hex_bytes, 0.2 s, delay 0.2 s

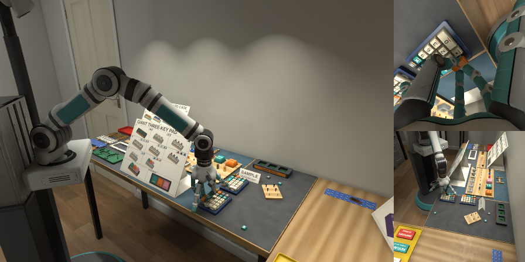R 19 591 843, 0 100 1, -76 -1 65, 14, tips 0 -15 147, 108 -35 133, 9 12 147, -9 13 146, -111 -36 131. Base. Camera 644, -1 34 94, 100 2 0

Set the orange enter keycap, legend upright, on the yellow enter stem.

807806805800800800ECA800800800800800800800800800800800800800800800800800800
